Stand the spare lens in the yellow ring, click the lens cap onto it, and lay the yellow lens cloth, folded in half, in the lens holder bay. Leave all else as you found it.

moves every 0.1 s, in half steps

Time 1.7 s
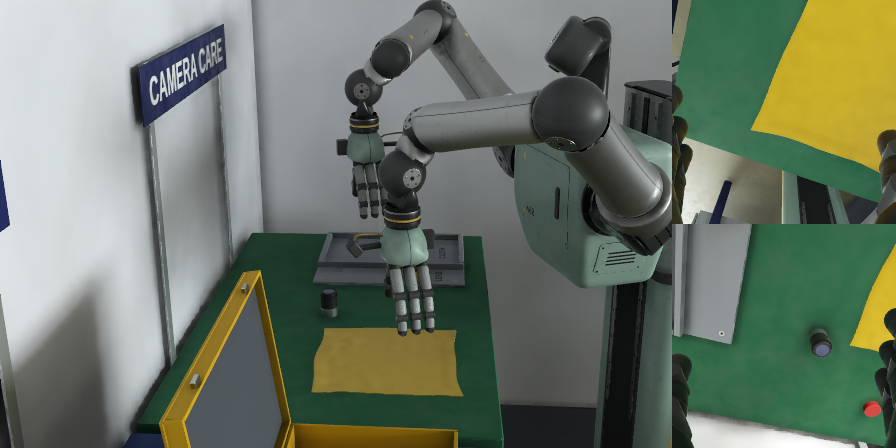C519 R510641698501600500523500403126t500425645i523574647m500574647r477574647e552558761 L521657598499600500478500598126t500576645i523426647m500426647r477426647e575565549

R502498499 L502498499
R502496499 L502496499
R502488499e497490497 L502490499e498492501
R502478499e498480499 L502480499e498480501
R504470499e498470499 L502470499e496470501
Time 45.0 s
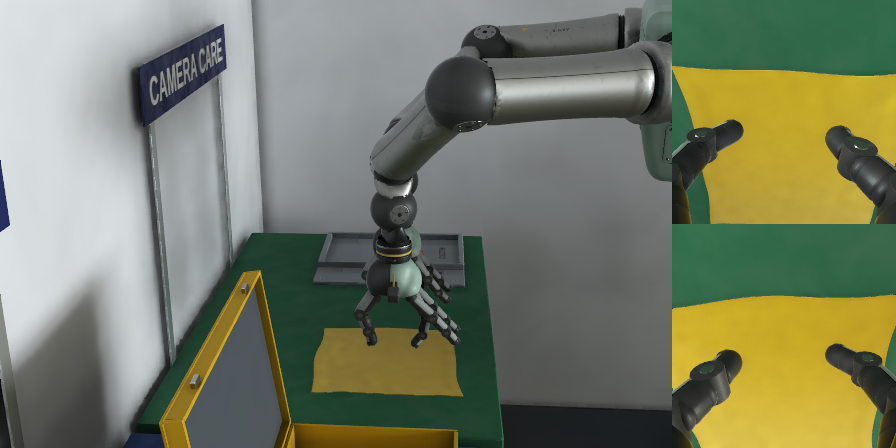C519 R523676654499600500600501490058t500461645i523600631m500536647r477596635e571565696 L518674601499600500401499514057t500538645i523397628m500464647r477398629e539557544

L500530500500488500500e500542500
L500514500e500530500
L503504500e501514499
Le499502504
hold
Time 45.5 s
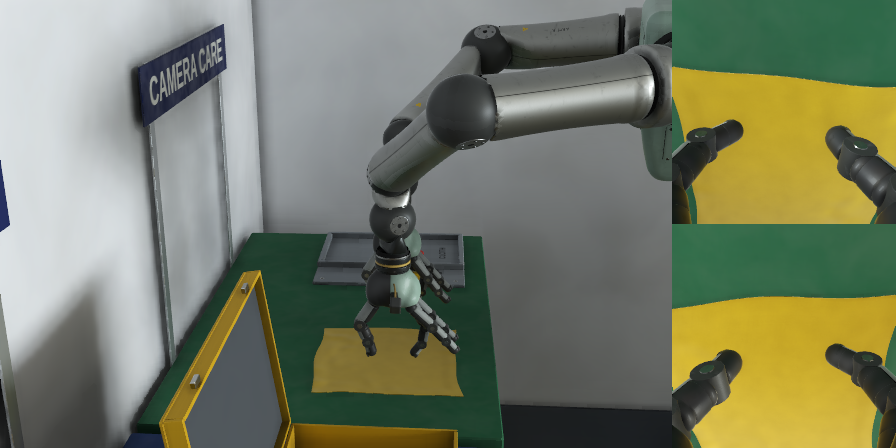C519 R523676654499600500600501490058t500461645i523600631m500536647r477596635e571565696 L517677601500600500400500510057t500538645i523397629m500464647r477397629e539562544

hold
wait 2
R503498503 L503496503
R503500506
L503496503
hold
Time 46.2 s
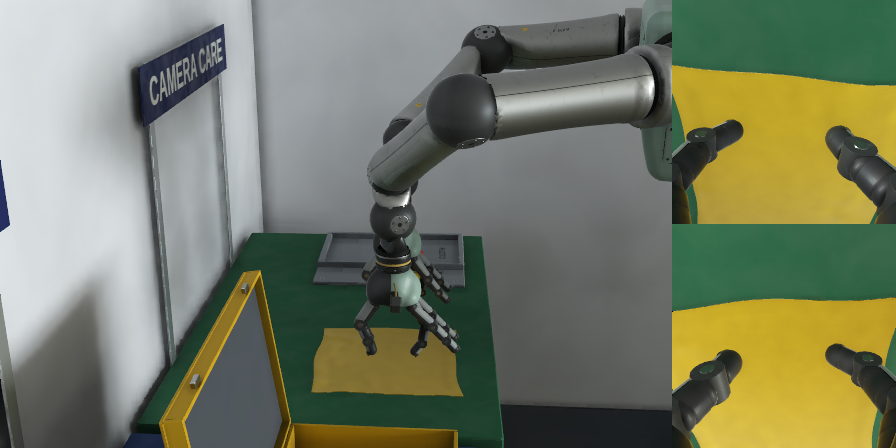C519 R523676655499600500600501490058t500461645i523600631m500536647r477596635e571565697 L517676601500600500400500510057t500538645i523397629m500464647r477397629e539562544

R503498500
hold
R499506501 L500508500
R492524503 L493524499
R487542504500498500500 L487540499500498500500
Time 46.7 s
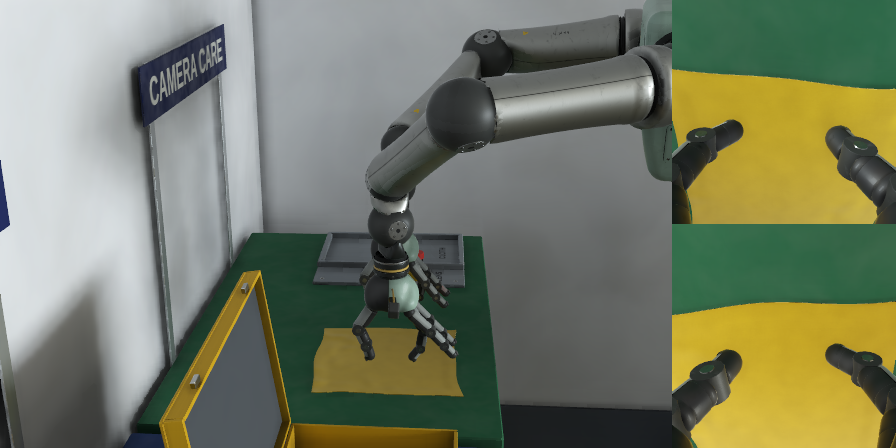C519 R521680655499600500600501490058t500461645i523600631m500536647r477596635e571567695 L516680601500600500400500510057t500538645i523397629m500464647r477397629e539564545

R483550503 L482550499
R486550503 L486550500
R496540501 L494542500
R501530501 L501530499
R504522501 L506520500
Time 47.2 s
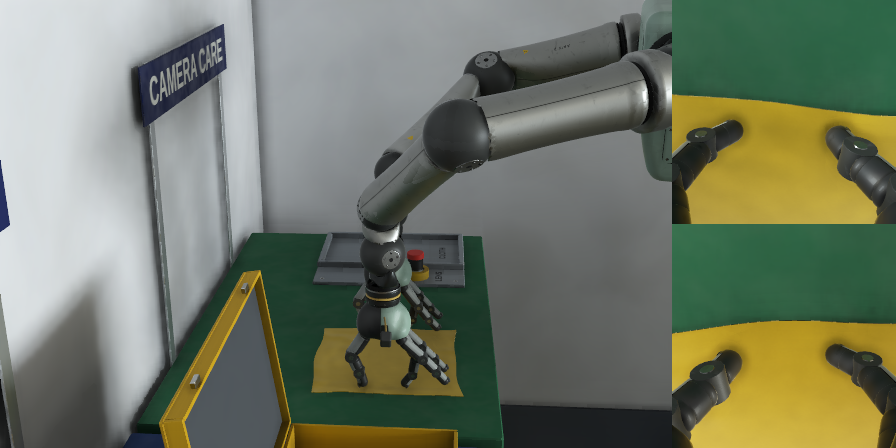C519 R518692655500600500600500491058t500461645i523600631m500536647r477596635e571577688 L513692600500600500400500509057t500538645i523397629m500464647r477397629e539572549

R504512501 L503512503500500503500
hold
hold
hold
Rt500503500i500502498m500497501r500507494 Lt500497500m500503501
R503502500500500503500t500505500m500495501 L504502501500500503500t500495500m500505501
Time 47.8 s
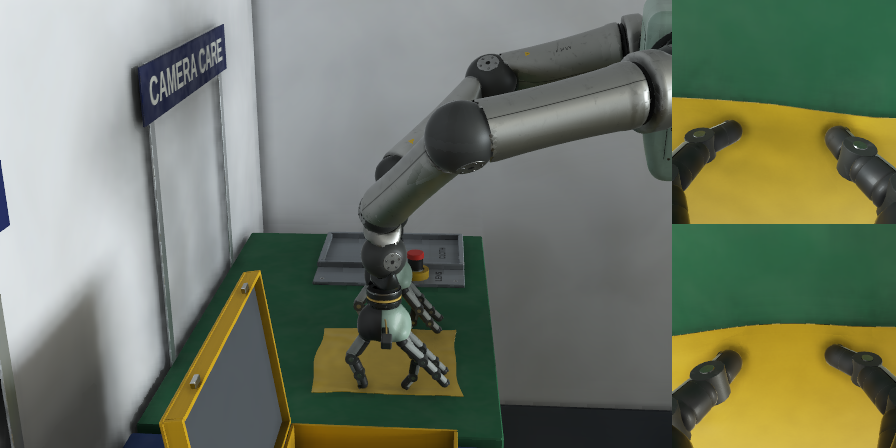C519 R519693655500600500600500491056t500462645i523600631m500536646r477596635e572578687 L513692600499600500400499509057t500538645i523397629m500463646r477397629e539572549

hold
R501504501t500505500m500495500 L501504501t500495500m500505500
Rt500505500i500503497m500495500 Lt500495500m500505500
Rt500505500 Lt500495500m500501500
Rt500505500m500500501 Lt500495500
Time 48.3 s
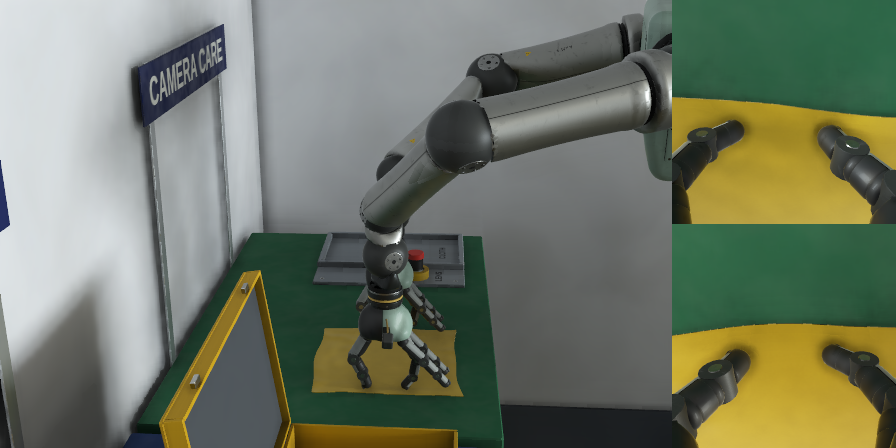C519 R519693655499600500600501491048t500468645i523599632m500534646r477601631e572578688 L514692600499600500400499509050t500532645i523397629m500465646r477397629e539572549

Rt500506500 Lt500494500m500500501
Rt500506500m500500501
Rt500506500m500499500 Lt500494499m500500501
Rt500506500m500499500 Lt500494500
Rt500506500 Lt500494500
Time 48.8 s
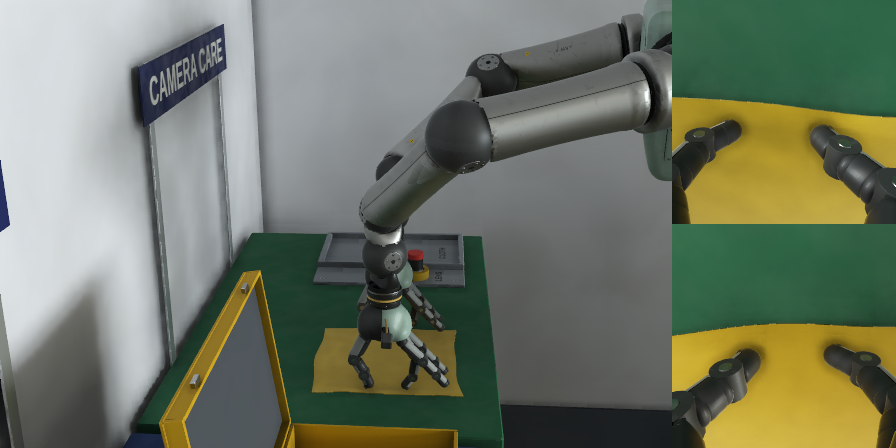C519 R519693655499600500600501491042t500475645i523599632m500535646r477601631e572578687 L513692600499600500400499509046t500526645i523397629m500463647r477397629e539572549

Rt500506500m500500501 Lt500495500
Rt500506500 Lt500494500
Rt500506499 Lt500494500
Rt500507499 Lt500494500
Rt500506499 Lt500494500
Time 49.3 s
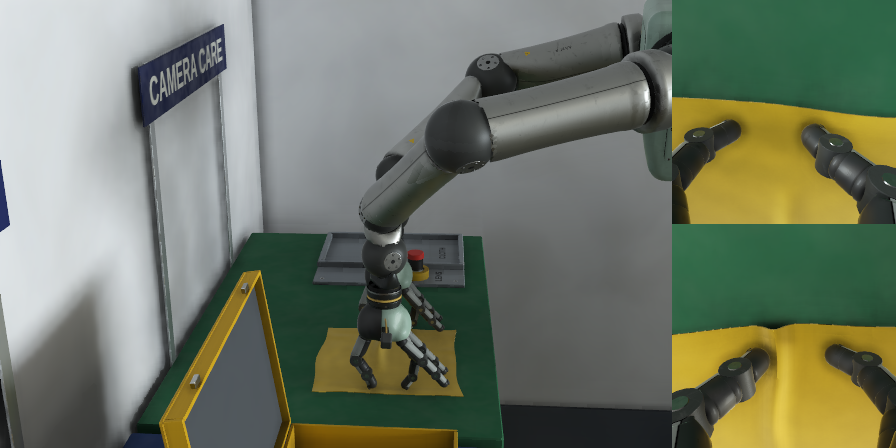C519 R519693655499600500600501491037t500482645i523599632m500536646r477601631e572578688 L513692600498600500400498509041t500521646i523397629m500463647r477397629e539572549

Rt500505500 Lt500493499
Rt500505500 Lt500493499
Rt500504500 Lt500493499m500501500
Rt500505500 Lt500494500
Rt500505500 Lt500495500
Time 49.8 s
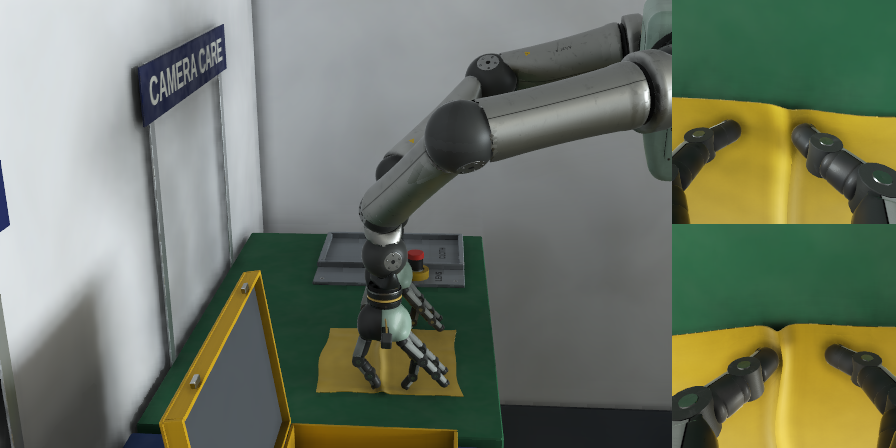C519 R519693655499600500600501491030t500488645i523599632m500536646r477601631e572578688 L513692600498600500400498509034t500514645i523397629m500462646r477397629e539572549

Rt500505500 Lt500494500
Rt500506500 Lt500498499i500501501m500502500
Rt500506500 Lt500495497i500503503m500508499r500501501
Rt500506499 Lt500492496i500506505m500514498r500505504
Rt500506499m500499500 Li500506505r500508507
Rt500504498i500503497m500494499r500501499 Li500506505
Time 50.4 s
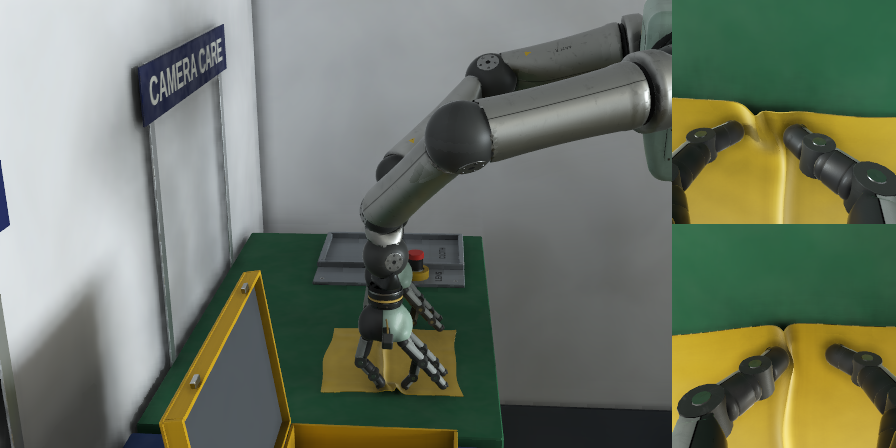C519 R519693655499600500600501491023t500495645i523599632m500536647r477601631e572578688 L514693600498600500400498509023t500508643i523402633m500467646r477401633e539573549

Rt500506497i500500499m500489498r500498501 Lt500496499i500506505m500510499r500506505
Rt500506497i500496503m500487498r500494505 Lt500496499i500506505m500509499r500507505
Ri500495504r500493506 Li500507505m500509499
Ri500495503r500494504 Lt500497500m500508499r500504503
Rt500503499i500497502m500490499r500496503 Lt500497500m500508499r500504502
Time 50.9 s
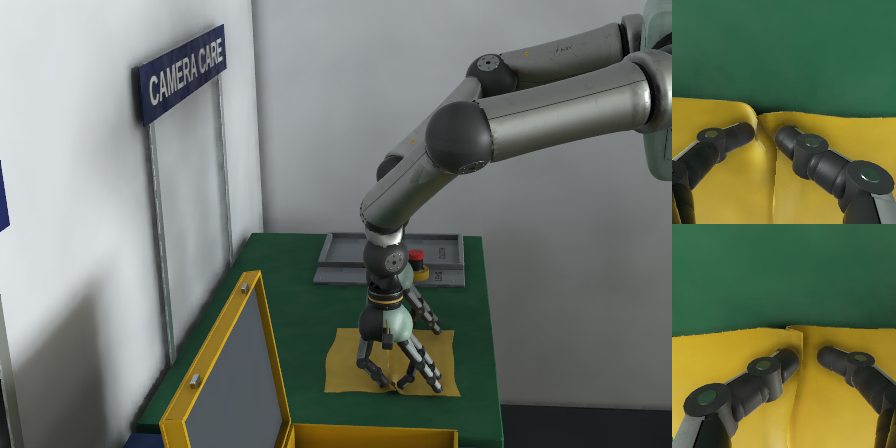C519 R519693655499600500600501491011t500501642i523591638m500530645r477593637e572578688 L513693601498600500400498509012t500503642i523410639m500473645r477410639e539573549

Ri500498501r500496502 Lt500497500i500503502m500507499
Rt500503499r500495503 Lt500497500i500503502m500507499r500502501
Ri500502499m500492499r500496502 L503502500t500497499m500506499r500504502
Rm500492499r500494503 Lt500497499i500501500m500506499r500505503
Rt500502500m500493499r500494503
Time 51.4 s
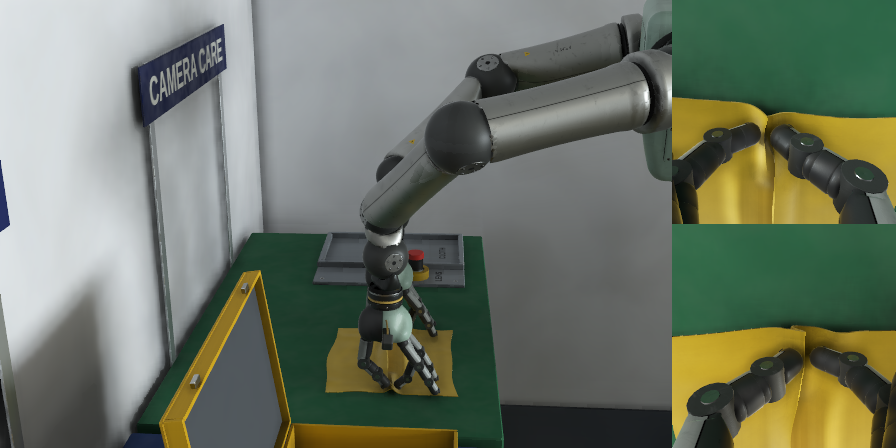C519 R519693655499600500600501491004t500503642i523586642m500525645r477586641e572578688 L513693601498600500400498509005t500500642i523414642m500477644r477415642e539573549

Rr500494503 Lt500497500m500505500r500504502
Rr500495503 Lt500497500i500503502m500505500r500502501
Rm500494499r500495502 Li500505503
R501498501t500499500i500501499r500498501 L503498500t500499500i500504502r500499499
R501492501t500488502i500504497m500497500r500508496 L503494500t500510502i500495497m500501500r500492495
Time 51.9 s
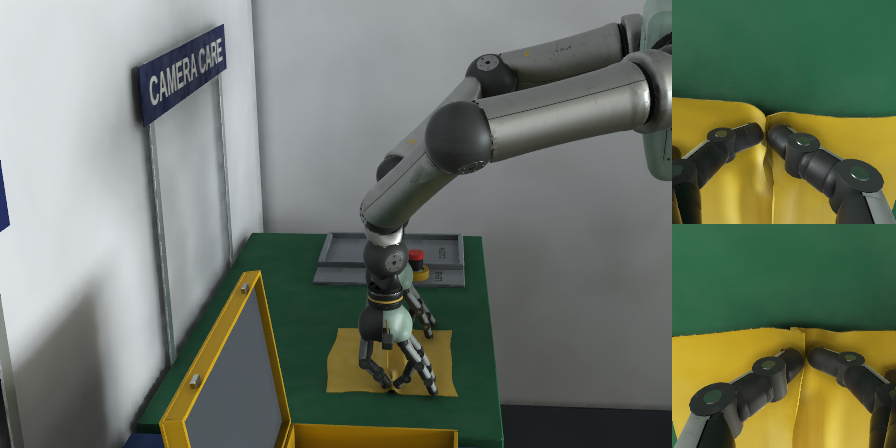C519 R519693655499600500600501491001t500504642i523588641m500523645r477579645e572578688 L513693600498600500400498509002t500498642i523418644m500479645r477419644e539572549

R503488503t500474503i500508494m500503501r500516491 L503490500t500524503i500488493m500496501r500483489
R507488501t500470503i500516488m500507502r500517490 L507488501t500525502i500482487m500493501r500483488
R511492500t500474502r500512491 L510490501t500525501i500486489r500487491
R511496500t500484500m500504501r500509493 L511494500t500516500i500491493r500491493
R510496501501500499500r500508494 L508496500i500495496m500498501r500495496
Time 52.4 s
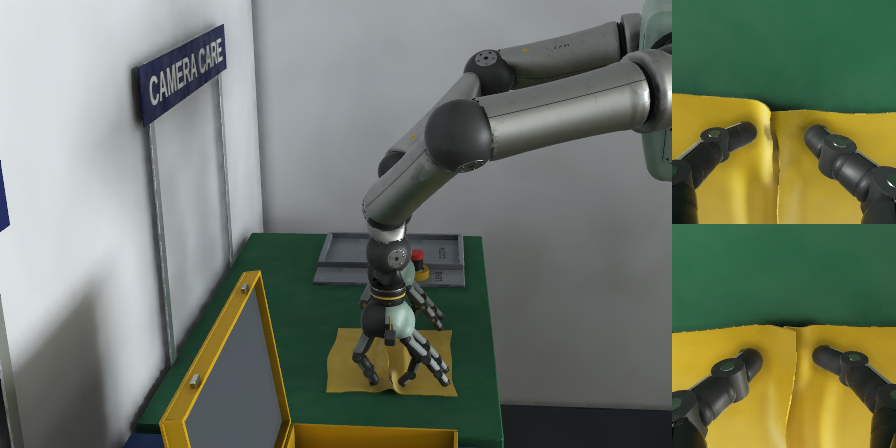C519 R520691655498600500600502491036t500474645i523600632m500528646r477597634e572576690 L515691600498600500400498509034t500525645i523400631m500473646r477399631e539571547

R511496500 L508496500500500497500
R511496500 L508496500i500499499
R507498501
hold
hold
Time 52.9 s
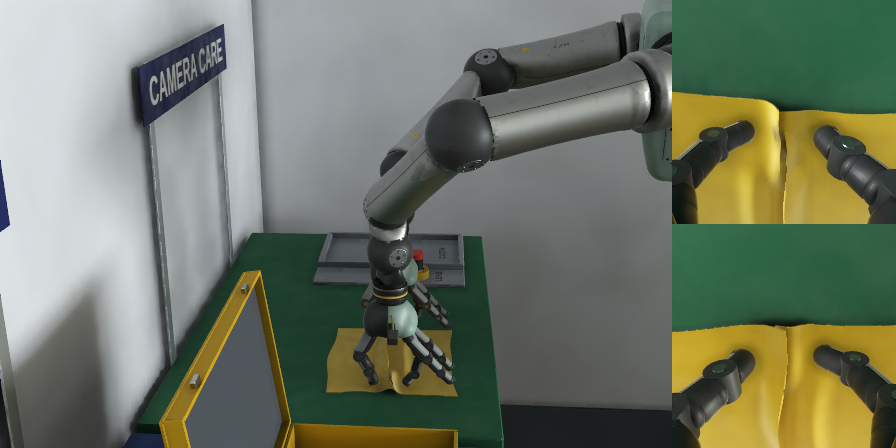C519 R521691655499600500600501491039t500471645i523601631m500528646r477602630e572576690 L516691600499600500400499509040t500530645i523399630m500472647r477398629e539571547

R503504503 L504504501
R503508503 L504508501
R503510500 L501510501
R503508500 L501508501
R504504501 L503504500
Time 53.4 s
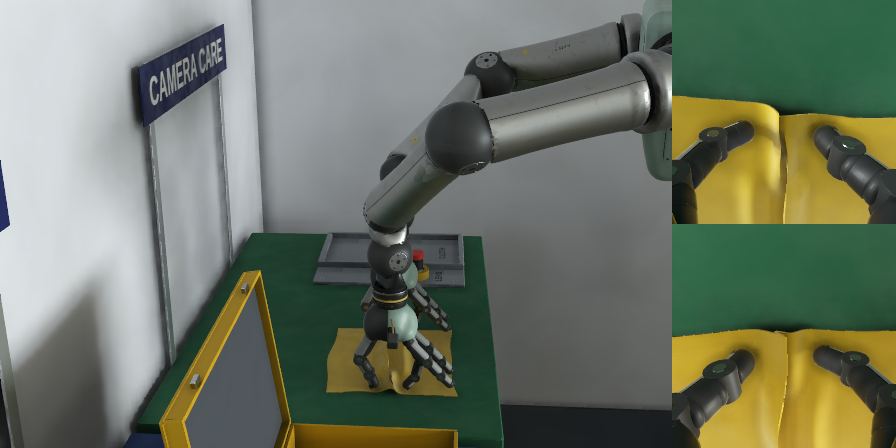C519 R521693655499600501600501491039t500471645i523601631m500528646r477602630e572577690 L516692600499600500400499509040t500530645i523399631m500472647r477398629e539572548

L503504500
hold
Rm500501501
Rt500502500m500500501 Lt500499500m500502500
R503502500499500501500t500505500m500496501 L503504500500498503500t500495500m500505500
hold
R501504501500500503500t500505500 L501504501500500503500
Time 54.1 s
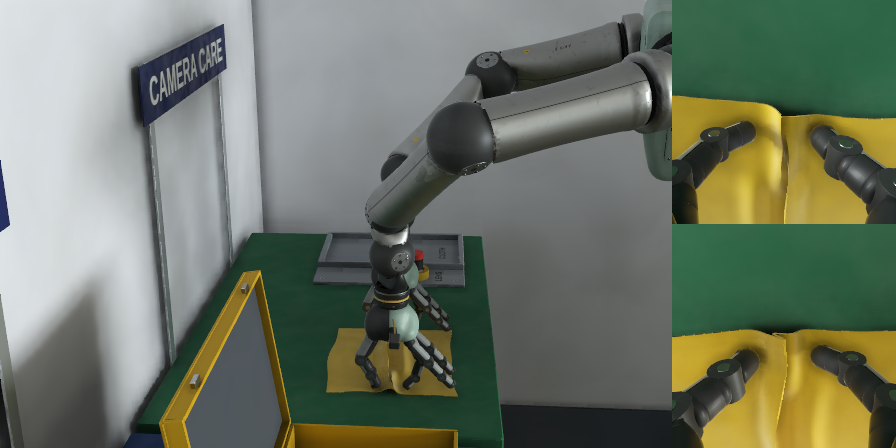C519 R522693655499600500600501491034t500474645i523601631m500526646r477602630e572577690 L516692600499600500400499509036t500527645i523399631m500473646r477398629e539573548

Rt500505500m500495500 Lt500495500m500505500
Rt500505500m500499500 Lt500495500m500500501
Rt500505500m500500501
Rt500505500m500500501 Lt500495500
Rt500505500 Lt500496500
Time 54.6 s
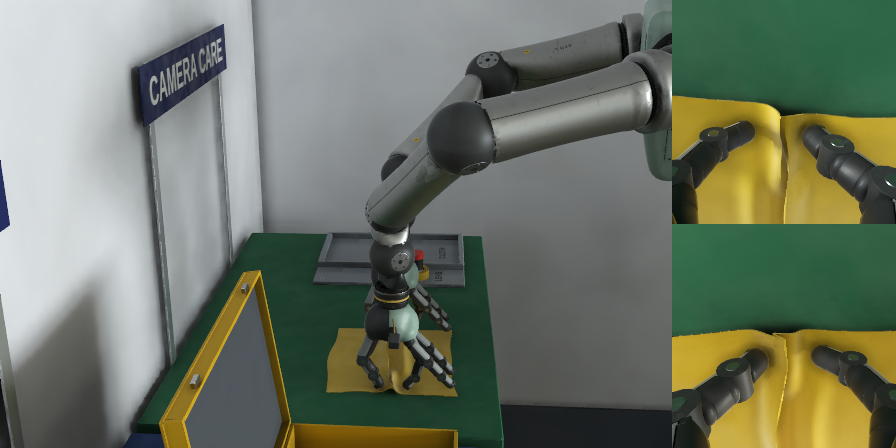C519 R522693655499600500600501491028t500481645i523601631m500527647r477602630e572577690 L516692600498600500400498509031t500521645i523399631m500472647r477398629e539573548

Rt500505500 Lt500496500
Rt500505500 Lt500495500m500501500
Rt500505500m500499500
Rt500505500 Lt500495500
Rt500505500 Lt500495500m500500501
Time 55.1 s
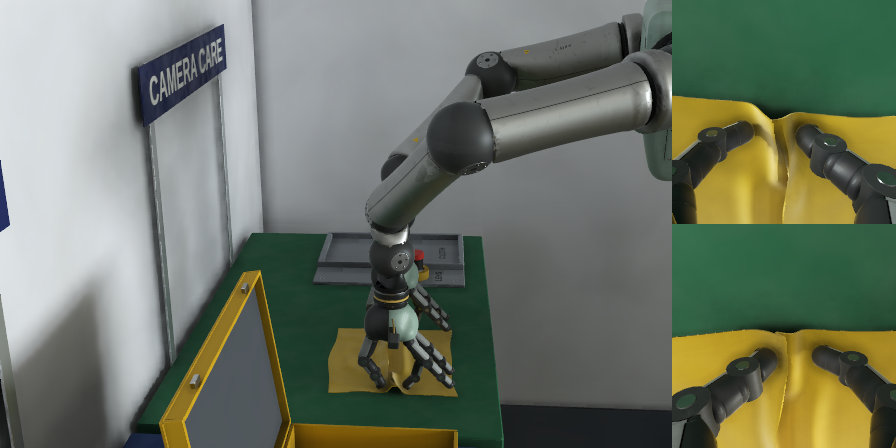C519 R521693655499600500600501491022t500487645i523601631m500527646r477602630e572577690 L516692600498600500400498509028t500517645i523399631m500471646r477398629e539573548

Rt500505500m500500501 Lt500495500
Rt500505500 Lt500494500
Rt500505500m500501500 Lt500494500
Rt500505500 Lt500494500
Rt500505500 Lt500496500m500501500
Rt500505500m500501501 L506506500t500495498i500499499m500507499r500501501
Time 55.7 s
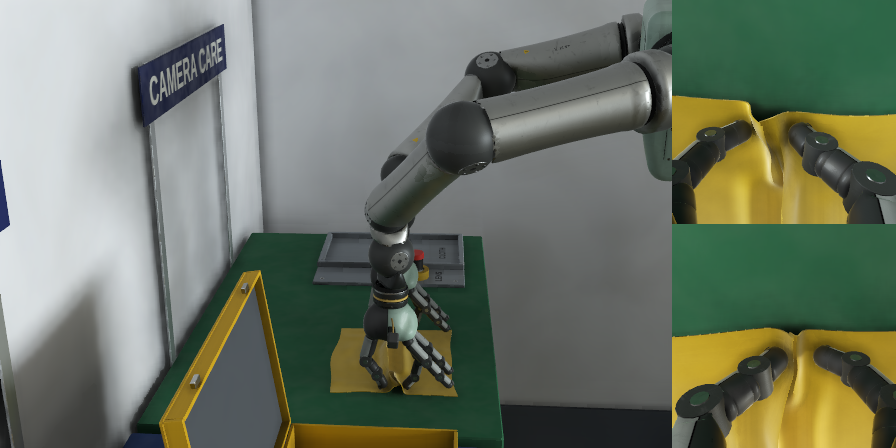C519 R521693655499600500600502491017t500494645i523601631m500528646r477602630e572577690 L515692600498600500400498509024t500512646i523399631m500470647r477398629e539572548

Rt500501499m500499500 Lt500492496i500502502m500513497r500505504
Rt500504497i500499500m500493499r500499500 Lt500491495i500506505m500515496r500506505
Rt500507496i500496503m500487498r500496504 Li500508506r500506505
Ri500493506r500493506 Lt500495498i500508506m500509498r500506505
Ri500494505r500493506 Lt500496499i500506505m500505499r500506505
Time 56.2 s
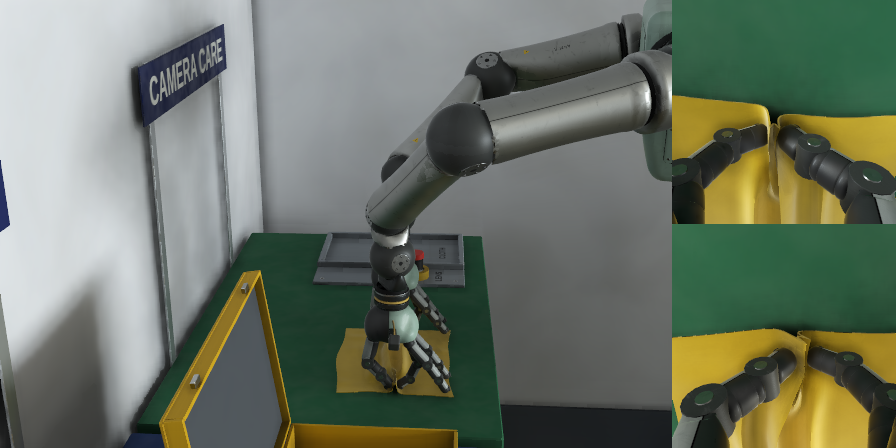C519 R522693655499600500600501491004t500500642i523594637m500522645r477596635e572577690 L516693600498600500400498509003t500504642i523407637m500483644r477405635e539573548

Rt500503499i500496503r500493505 L503500500i500507504r500507505
Rt500503500i500496502m500493499r500494504 Lt500496500m500504500r500506504
Ri500497502r500496503 Li500502501
Rt500503499i500497502m500493498r500495503 Lt500496499i500497498r500504502
Ri500495503m500492498 Lt500495499m500506499r500504502
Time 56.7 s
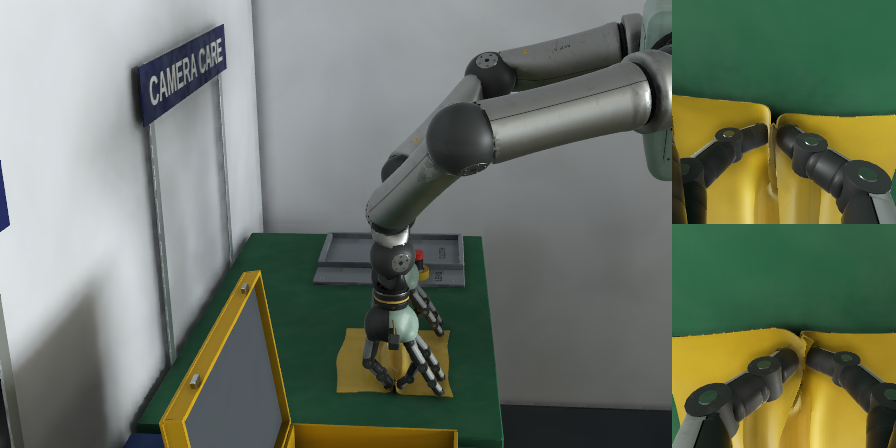C519 R522693655499600500600501491003t500501643i523589640m500521645r477588641e572577690 L516693600498600500400497509002t500503643i523415643m500484645r477413641e539573547

Rt500504498i500496502r500498501 Lm500506498r500505503
R500494500r500498501 L504494501r500505503e499494504
R500482500i500497501r500497502 L504482501t500494498i500497498m500507498r500505502e497486503
R503470500i500496502 L503470503r500502501e497482500
R504464499i500495502 L503464503r500502500
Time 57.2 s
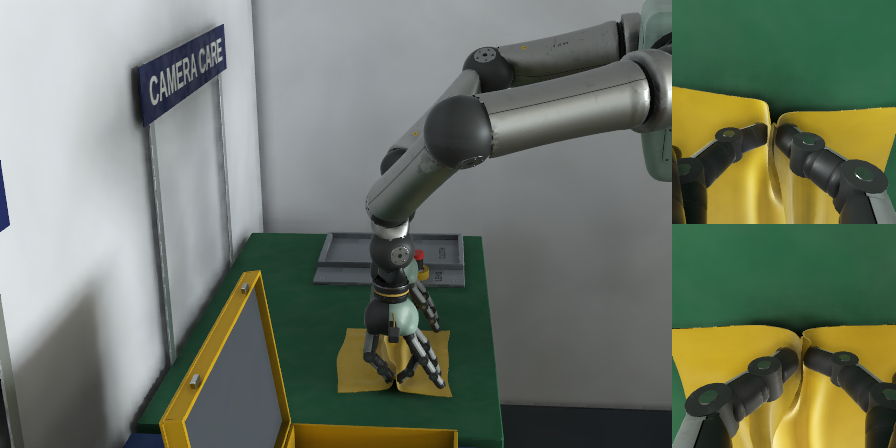C519 R521689655498600500600502491001t500501643i523583643m500520645r477584643e572575691 L516689600498600500400498509001t500502644i523414642m500483645r477419644e539570547

R503466500i500495502r500499500 L504468504r500503501
R504474499r500501499 L503474503r500503501
R503484500i500497501r500501499 L501484501t500494498r500502501
Rr500498501 L501492501
Lm500508498
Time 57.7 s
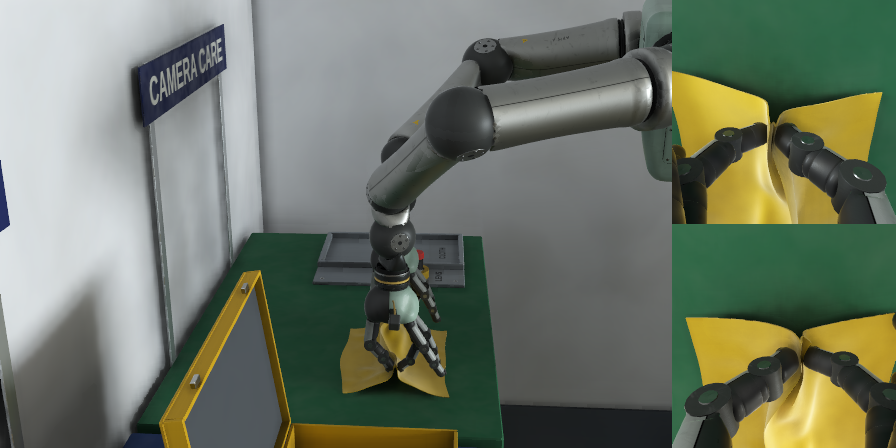C519 R521684655498600500600502491001t500501643i523578645m500520645r477583643e571571693 L516684601498600500400498509001t500502644i523414642m500483645r477422645e539567545

hold
Lt500494497m500509497
hold
Rr500499500
hold
Rr500499500
Rr500498501
Rr500497501
hold
R501488501 L503490503
R501468501 L503470503
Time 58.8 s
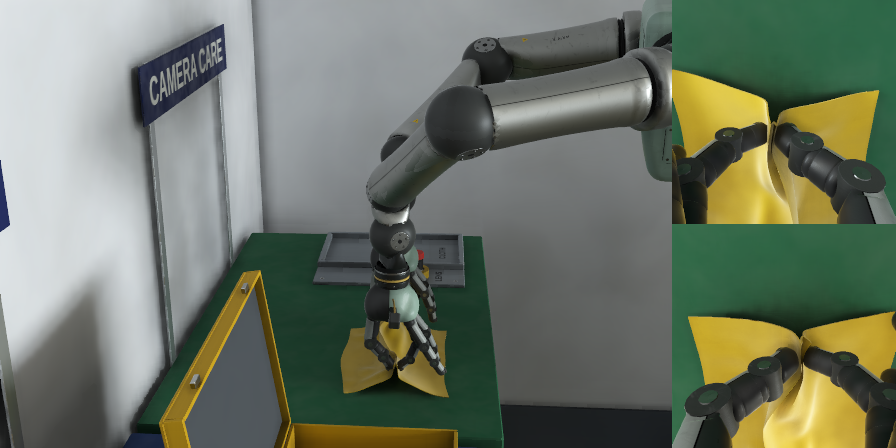C519 R521683654498600500600502491001t500501643i523577645m500520645r477577645e571571693 L516683601498600500400498509001t500502644i523414642m500483646r477422645e539566545

R503446503 L501446501
R504426501e499448513 L503426500
R510414499500504500500 L500412500500504500500
R520412491500512500500 L496412496500512500500
R530422484499520499500 L491422494500522500500
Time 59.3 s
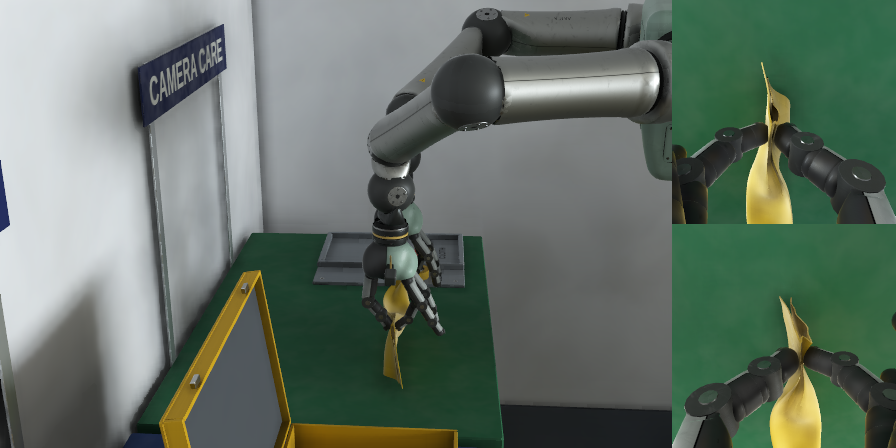C519 R524662653498600500599502485001t500501643i523577645m500520645r477577645e571557699 L515662600497600501401497515001t500502644i523414642m500483646r477422645e540555540

R537436477500528500500 L487436493499528499500
R544450473500534500500 L484450490499532499500e504464499
R546458470500534500500 L484458490500534500500e504468501
R545464469500534500500e501472496 L486462492500536500500
R542472466500534500500e498470482 L487470493500534500500
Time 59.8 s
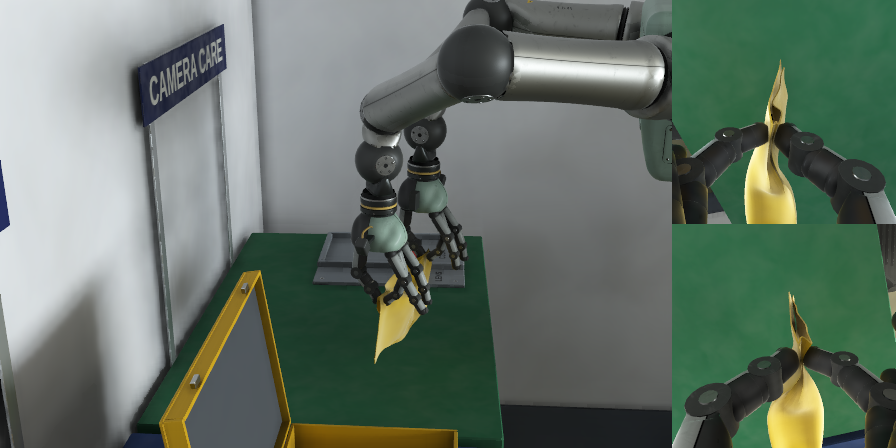C519 R535650645498600501589502455001t500501643i523577645m500520645r477577645e573550701 L510650598498600501411498545001t500502644i523414642m500483646r477422645e542546538

R542478463500536500500e498472479 L489478494500534500500
R544482461497536500500e500474480 L489482497500534500500
R544484461499534499500e497490477 L492484500500534500500
R542488460500534500500m500493498e496494473 L493486501500534500500
R539492457500534500500e495490465 L494490503500534500500
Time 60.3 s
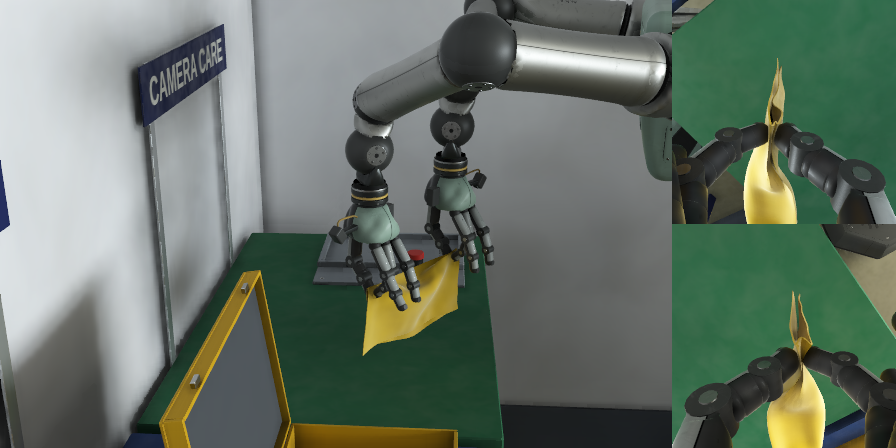C519 R546646634499600502570502429001t500501643i523577645m500520645r477577645e572545695 L507646597499600502430498571001t500502644i523414642m500483646r477422645e543542538

R535496459500532500500e496496468 L496494504499532501500
R531496460497528500500e496506473 L499496504499528501500
R527498467497524500500e497502477 L499498504500524500500
R521498476500520500500e498494476 L499498504500520500500
R515498484500514500500e500490480 L500496503501514501500
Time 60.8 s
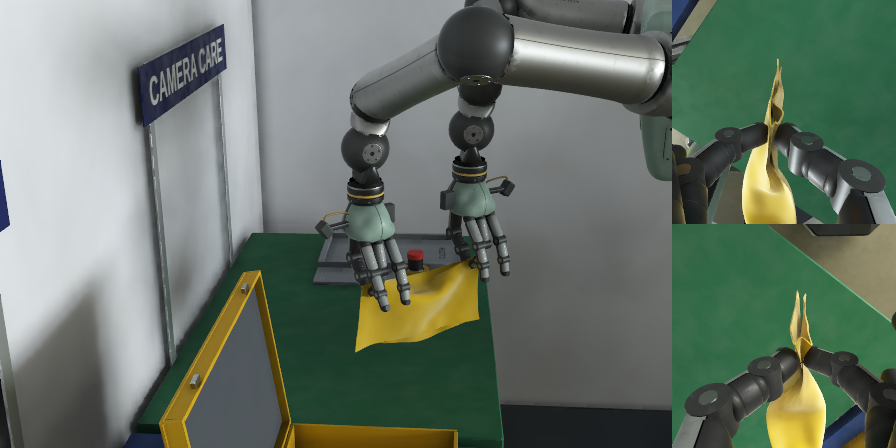C519 R552646625499600502552502414001t500501643i523577645m500520645r477577645e571543688 L506645598499600502449498586001t500502644i523414642m500483646r477422645e543540540

R511496489500508500500e501488487 L503496503501508501500
R507498496500504500500 L504498501500504500500
hold
R503498503
hold
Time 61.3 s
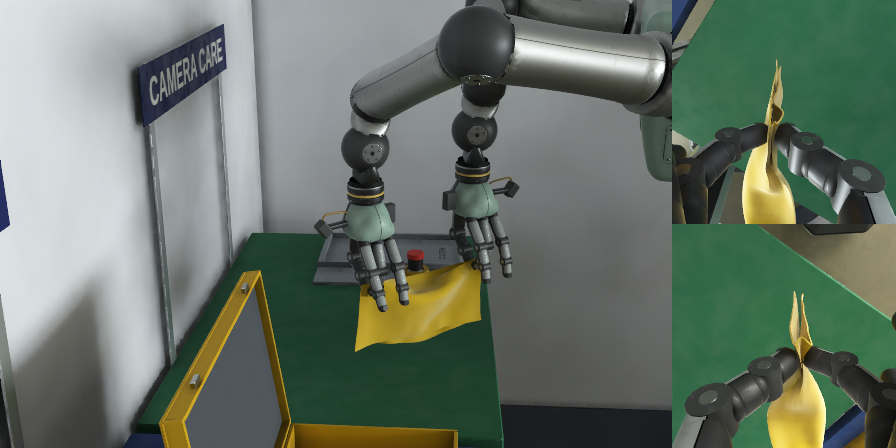C519 R553645624500600502549502413001t500501643i523577645m500520645r477577645e571542686 L506645598499600502451498587001t500502644i523413642m500483646r477422645e543540540

hold
hold
hold
hold
hold
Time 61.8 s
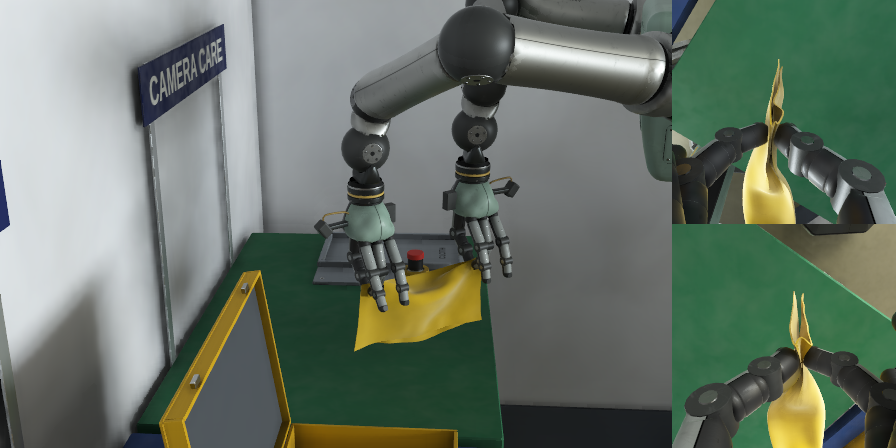C519 R553645624500600502549502413001t500501643i523577645m500520645r477577645e571542686 L506645598499600502451498587001t500502644i523413642m500483646r477422645e543540540

B504497494
B511492482
L500498506 B519486469
B526481456
B532476445
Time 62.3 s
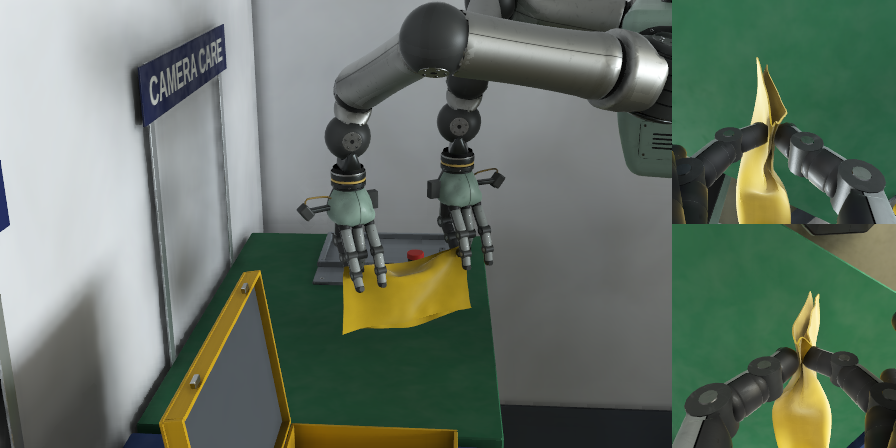C519 R548645644500600502539502408001t500501643i523577645m500520645r477577645e572542701 L498645623499600503461497592001t500502644i523413642m500483646r477422645e531540558

B537471437
B540468432
B542466427
B542466426
B542466426
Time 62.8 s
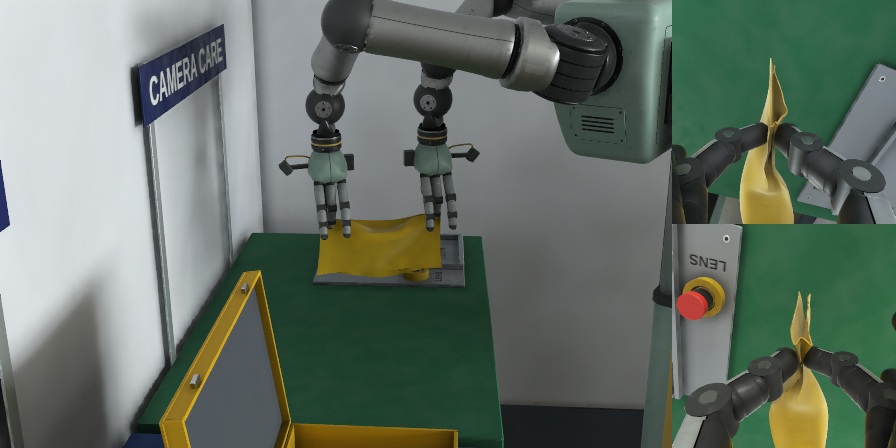C519 R544645697500600502514502401001t500501643i523577645m500520645r477577645e582542744 L490645690500600502487498599001t500502644i523413642m500483646r477422645e505540617

B540468431
B537471437
B531476447
B524481457
B517487469
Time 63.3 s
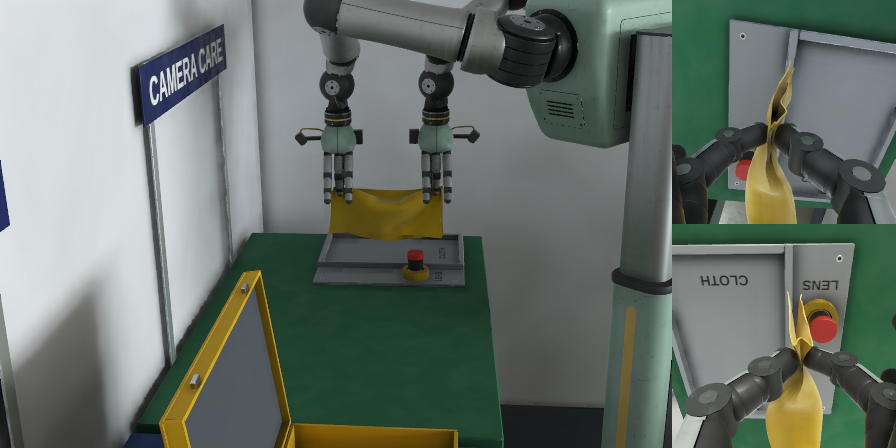C519 R551646738501600501493501400001t500501643i523577645m500520645r477577645e599542777 L497645742500600502507498600001t500501644i523413642m500483646r477422645e495540670

B510493483
hold
hold
hold
hold
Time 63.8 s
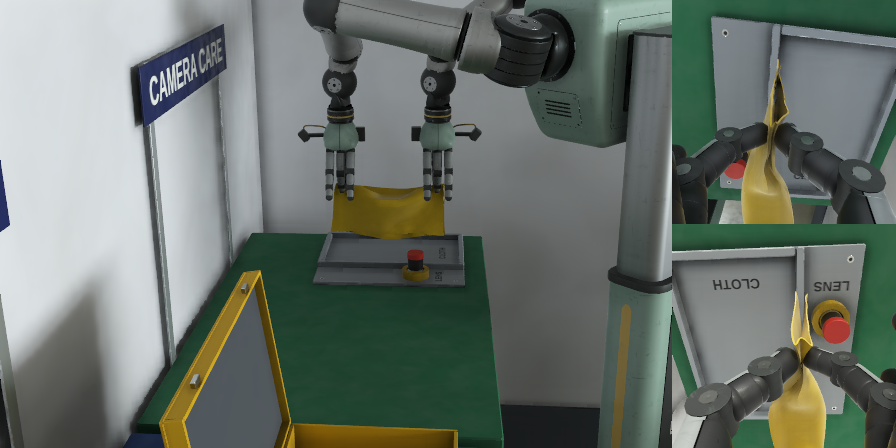C519 R551645739501600502491502400001t500501643i523577645m500520645r477577645e602542781 L498645745500600503509497600001t500501644i523413642m500483646r477422645e495540677

hold
hold
hold
hold
hold
